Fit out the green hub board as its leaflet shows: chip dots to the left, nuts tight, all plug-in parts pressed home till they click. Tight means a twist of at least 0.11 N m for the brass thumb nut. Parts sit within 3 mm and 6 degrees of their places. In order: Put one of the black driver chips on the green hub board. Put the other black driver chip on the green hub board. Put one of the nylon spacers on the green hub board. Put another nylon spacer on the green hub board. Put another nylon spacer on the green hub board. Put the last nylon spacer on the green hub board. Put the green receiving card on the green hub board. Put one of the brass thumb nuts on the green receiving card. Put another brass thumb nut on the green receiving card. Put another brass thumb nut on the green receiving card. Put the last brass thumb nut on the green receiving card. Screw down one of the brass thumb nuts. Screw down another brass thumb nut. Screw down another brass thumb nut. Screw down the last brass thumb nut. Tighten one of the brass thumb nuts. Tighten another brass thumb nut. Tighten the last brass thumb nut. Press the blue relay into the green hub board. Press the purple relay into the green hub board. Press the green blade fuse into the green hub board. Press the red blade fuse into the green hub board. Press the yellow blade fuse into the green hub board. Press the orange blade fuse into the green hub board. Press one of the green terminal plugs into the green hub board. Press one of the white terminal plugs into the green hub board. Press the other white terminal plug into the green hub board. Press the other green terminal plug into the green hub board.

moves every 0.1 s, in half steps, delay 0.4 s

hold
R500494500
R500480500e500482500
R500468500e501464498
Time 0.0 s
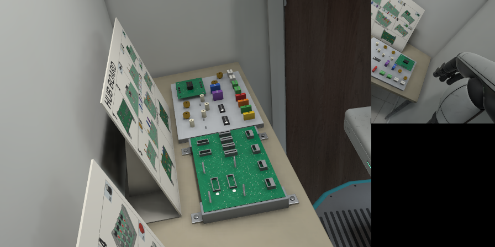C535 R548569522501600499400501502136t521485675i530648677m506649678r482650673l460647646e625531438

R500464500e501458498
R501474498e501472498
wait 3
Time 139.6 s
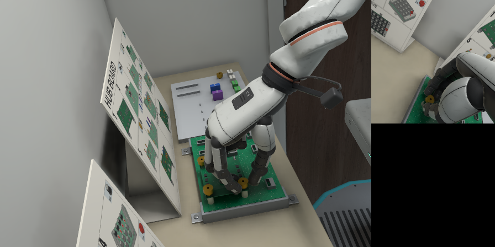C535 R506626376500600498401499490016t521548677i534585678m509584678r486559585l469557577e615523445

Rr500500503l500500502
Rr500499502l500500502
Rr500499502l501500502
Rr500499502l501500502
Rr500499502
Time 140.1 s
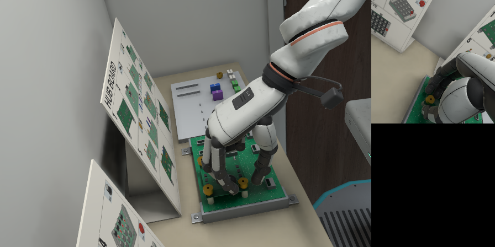C535 R506626376500600498401499490026t521543677i534590678m509590678r486559591l469556583e615523445

R500496503
R501482508500502500500r500499501
R501466518500506500500
R501456544500514500500
R499458568500520500500
R498468588500526500500
R497480600501530498500
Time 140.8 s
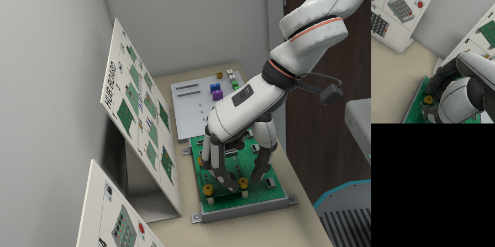C535 R506623378499600498400499492026t521543677i534590678m509590678r486557594l470556585e616523446

R496490607501532498500
R496494607504534498500
R496498604504534498500
R497502606504534498500
R497504606503534500500
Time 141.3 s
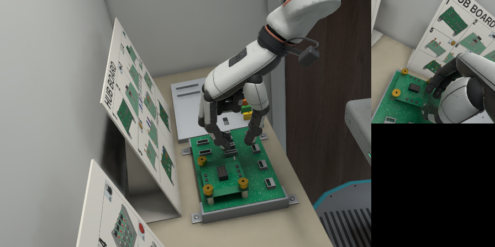C535 R505615401499600497401500516026t521543677i534590678m509590678r486557594l470556585e626524452

R496506607503532500500
R496510607504532498500
R497512603504534498500
R496512604504534501500
R496512604504532501500
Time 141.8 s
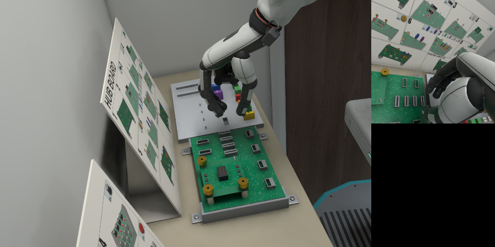C535 R505616429499600497411501545026t521543677i534590678m509590678r486557594l470556585e632524453

R497514606504532498500
R497516603504534498500
R496518604504534498500
R496518604504534501500
R497520603504532501500
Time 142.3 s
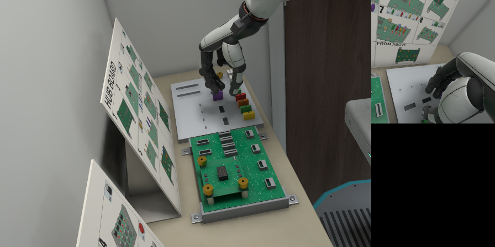C535 R504619456499600497428501570026t521543677i534590678m509590678r486557594l470556585e630524450

R498522601504532498500
R497522597504530498500
R497520587504528498500
R498518573503524500500
R499520558503518500500
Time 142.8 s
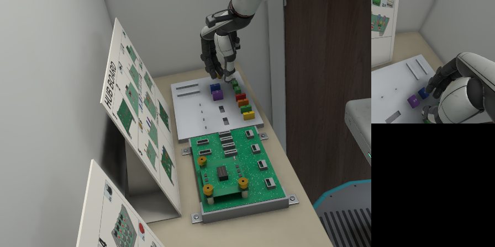C535 R503624484500600498453502588026t521543677i534590678m509590678r486557594l470556585e620523448

R499518543504514501500
R500514526504508501500
R500508513503504500500
R502502504
hold
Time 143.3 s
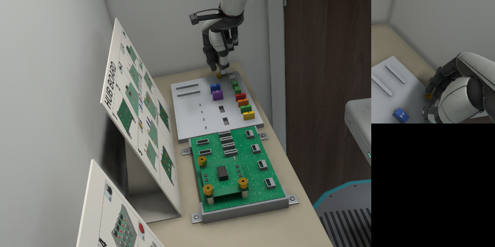C535 R503629502501600498471502596026t521543677i534590678m509590678r486557594l470556585e610524451

hold
hold
hold
R501500498
hold
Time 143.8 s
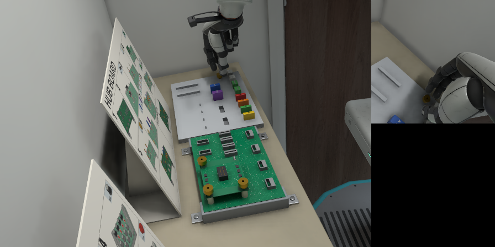C535 R503630504501600500473501596026t521543677i534590678m509590678r486557594l470556585e609524451

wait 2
R498510509
R495522516
R497526513
R499520507500500503500
R502510501
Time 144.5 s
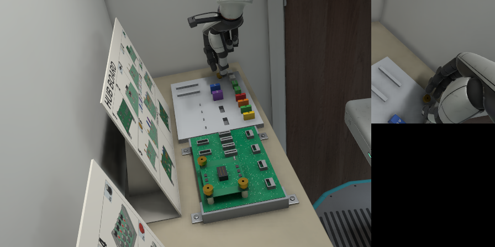C535 R503631504501600500472501596026t521543677i534590678m509590678r486557594l470556585e608524451

hold
hold
hold
Rt500505500i500495500m500496500
hold
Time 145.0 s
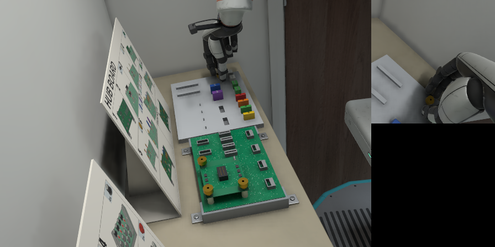C535 R502636506500600499472500596026t521543677i534590678m509590678r486557594l470556585e605524452

Rt500505500i500495500m500496500
Rt500505500i500494500m500496500
Rt500505500i500495500m500496500
Rt500505500i500494500m500496500
Rt500501499i499498499m499500500
Rt500505498i499497499m500499499r500500499l500500499
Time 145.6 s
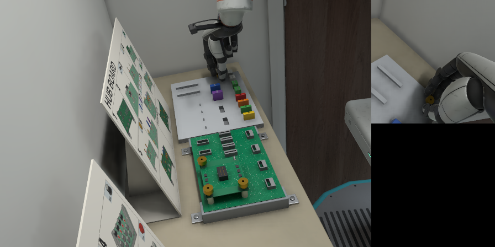C535 R502636506500600500472500596016t522548677i534585678m509586678r486557594l470556585e606524452

Rt501509497i499496498m500497498r500500496l500500496
Rl501500496
Rt500506498i499497499r500500496l501501496
Rt500506498i499497499r500500496l501501496
R502496501r500500496
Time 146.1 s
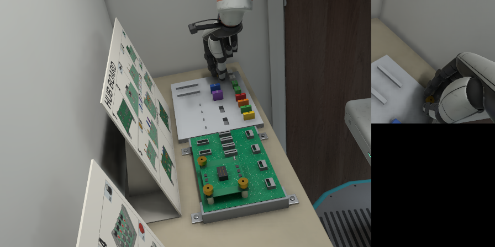C535 R502636506500600500472500596011t521550677i534581678m509584678r486557593l470556584e606524452

R502494501r500501496l501501497
R500488500r500501496l500501497
R501480498i499496499r500501496l500501497
R501474498t500507498r499501496l500501497
R503472500l500501497
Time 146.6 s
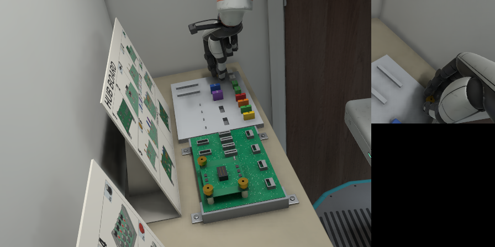C535 R502636506500600500472500596010t522551676i534581678m509583677r486557586l470557578e606524452

R502478501r499502498
R502488501l500501499
Rm500496499r500502499
Rt500508498r500502499
hold
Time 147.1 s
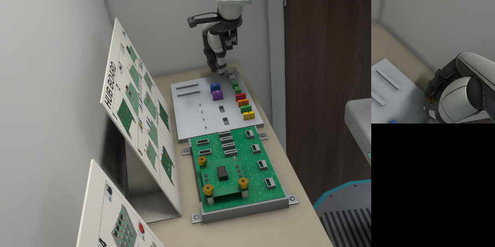C535 R502630506500600500472500596010t522551676i534581678m509583677r486558581l469559573e608524451

R500496490500498500500t500506499m500497499
R501488470500492500500t500505499i499497499m500498499
R503482446500486500500t500504499
R504480424502480501500r500500501l501499501
R504486411499474502500t500504499i500498499r500499502l501499502
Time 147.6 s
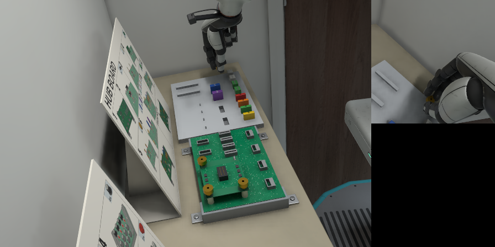C535 R502629506500600500472500596009t522552676i534581678m509583678r486561580l469559572e609524451

R503488403499472502500t500503499m500499499r500499503
R505488401499472502500l501499502
R504490398497472500500r500499502l501499502
R504492398497472500500
R504492396497470500500r500500502l500500502
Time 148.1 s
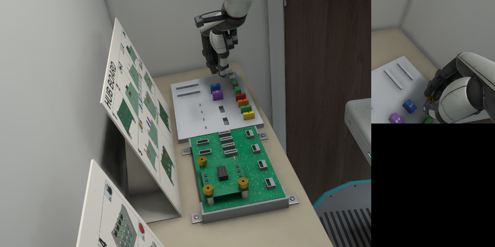C535 R502626487499600501456499590010t522551677i534581678m509583678r486560581l469559574e619523448

R503492400496472502500
R505494401494472501500
R503494400496472499500r500499501
R504494398497470500500
R503496397496470502500
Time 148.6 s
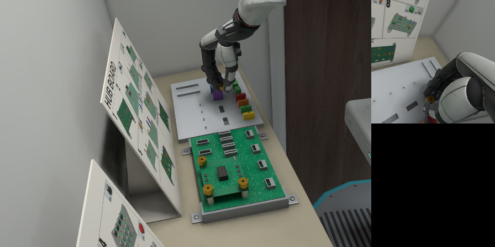C535 R503623460498600501434497575011t522551677i534581678m509584677r486559584l469558577e627524450

R504496398496472502500
R503496400497472500500
R503498400497470500500
R502500402494472501500
R503500413494476501500
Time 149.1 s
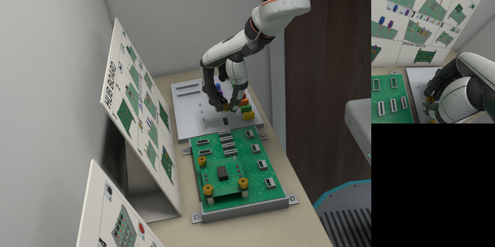C535 R503622432496600500417497556011t522551677i534581678m509584677r486558586l469558577e628524452

R502500424497478500500
R502504437497480500500
R502506453497486500500
R501506470497490500500
R501506483
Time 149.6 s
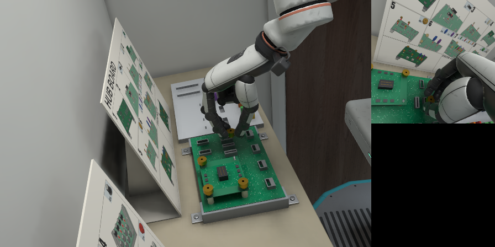C535 R504622407496600499406497534011t522551677i534581678m509584677r486558586l469558577e623523451

R499502494497498500500
hold
hold
hold
hold
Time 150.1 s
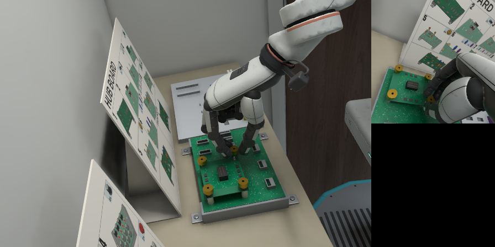C535 R504624397496600498403497524011t522551677i534581678m509584677r486558586l469558577e620523449

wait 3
R500500503500500497500
R499502504499500494500
R498502503
R499504502
R502506501
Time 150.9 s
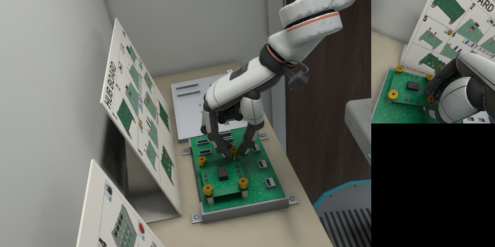C535 R504623397496600497403497524011t522551677i534581678m509584677r486558586l469558577e620523449

R503506502
R502504501
hold
hold
hold
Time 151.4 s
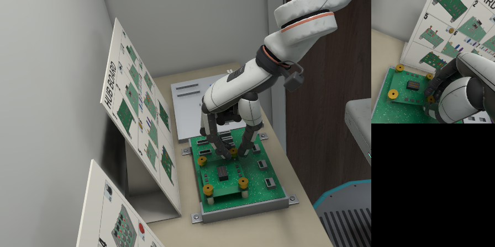C535 R504625397498600497403499524011t522551677i534581678m509584677r486558586l469558577e619523448

R500502503
R500504503
R502504501
hold
hold
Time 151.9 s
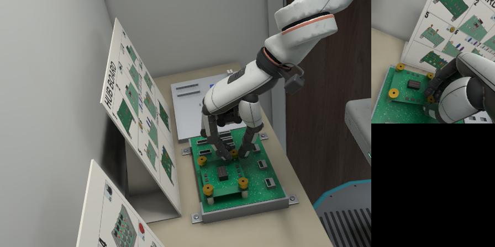C535 R504626397498600497403499524011t522551677i534581678m509584677r486558586l469558577e619523448

R500500503t500501500i500499500m500499500
Rt500499500i500499500m500499500
Ri500501500m500501500
Rt500498500i500502500m500502500
Rt500498500i500503500m500503500
Rt500497500i500504500m500504500
Rt500495500i500507500m500505500r500500503l500499502
hold
Rr499501504l500500504
Rm500500501r500500503l500500502
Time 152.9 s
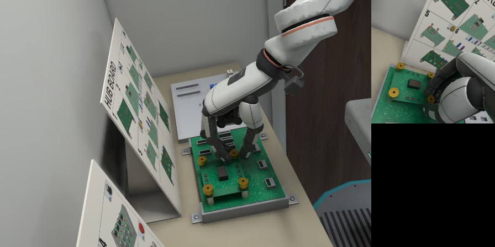C535 R504626397498600497403499524015t521548677i534584678m509586677r486558586l469558577e619523448

Rt500499500i499500500r500500503l500500502
Rl501500502
Rr500499502
Rr500499502l501500502
Rl500499501
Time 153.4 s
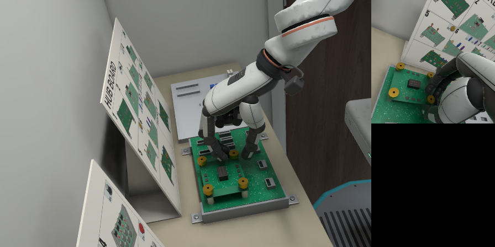C535 R504626397498600497403499524025t521544677i534590678m509590678r486558591l469557581e619523448

R502492501l500499501
R502482501
R502474501r500500501l501499501
R502474501
R502480501
R500488503
hold
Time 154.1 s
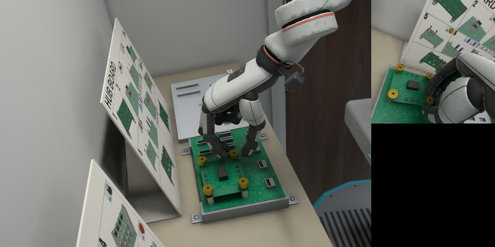C535 R504623397498600497403499524026t521543677i533590678m509590678r486557593l469556584e620523449

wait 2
Rt506502500i501507501m500502500
Rt539519495i504537501m500517505r499499507l500500502
Rt565545478i505579487m500562505r498510545l499500519
Rt565569456i503588472m498602485r492567576l489530557
Rt530579440i501574460m497597471r490631549l475589554
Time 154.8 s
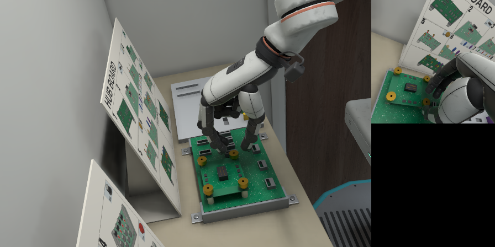C535 R504620397498600497403499524026t521543677i533590678m509590678r486557594l470555585e621523449

R502498501t496564447m497558471r491631504l473610520
Rt484535471m498521484r495579474l481588481
Rt489510494i498498502m499503497l494537477
Rt498489509i490467527m499472517r501493505l499509492
Rt491469518i485421542m499405521r503438524l502478514
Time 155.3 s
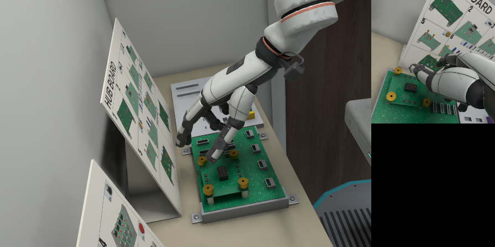C535 R504621397498600497403499524052t599623624i538693648m507699663r478651671l453610650e621523449

Rt476450516i489384531m502364476r508377498l515417518
Rt457438501i496399510m503389438r509377446l524389476
Rt459450492i500446497m504448436r507425430l521414444
Rt471467490i501485497r503479453l514466445
Rt489488495i501497499l505497476
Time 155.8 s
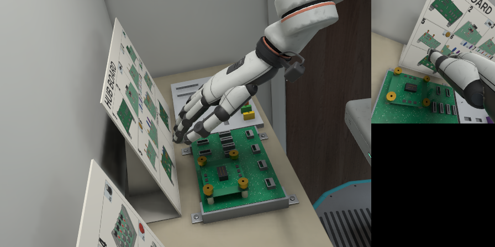C535 R504620397499600497403499524001t578625622i525650676m505644679r477660667l443658635e620523449

R500500503498500499500t496496495i501496499m500499497r500500492l502500493
R500498503500496500500t497498497i500497499m500500495r500501493
R499492507502492504500i500497499
R502492514502484507500
R499496520502476510500
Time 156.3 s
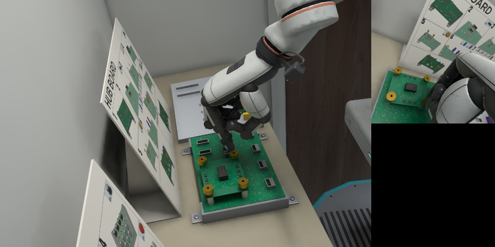C535 R504620397498600497403499524000t533565616i524572678m508562610r486556601l468555587e621523449

R500502523503474512500
R500506523503472512500
R501514521501474511500
R499522520502478510500
R500524513502486507500
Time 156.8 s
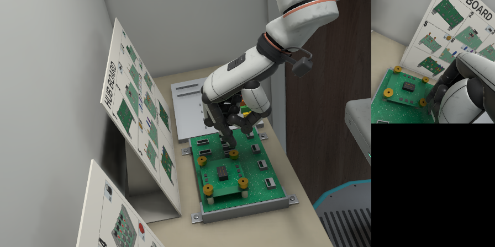C535 R503620400493600499401494510000t530563614i524569677m508562606r486557594l469555584e626524452

R499526507499494504500
R499520504499498502500
R500510503
hold
hold
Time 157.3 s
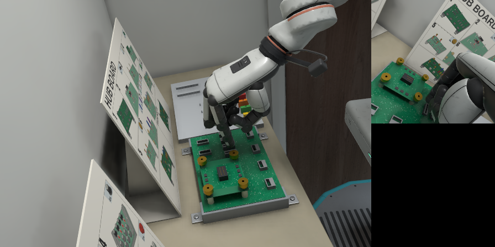C535 R503625404486599499402486490000t530563614i524568677m508562606r486557594l469555584e630524453

hold
R519498502
R531498499
R520498475
R501500447
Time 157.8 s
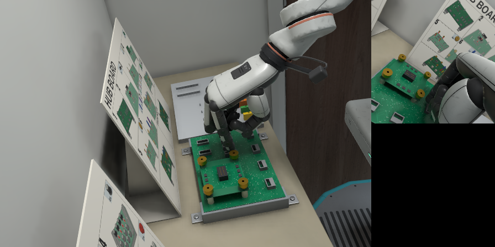C535 R502627405485599498402485490000t530563614i524568677m508562606r486557594l469555584e629524453

R494500434
R489498430
R479500463i498509503
R473500502i500502501
R483498535
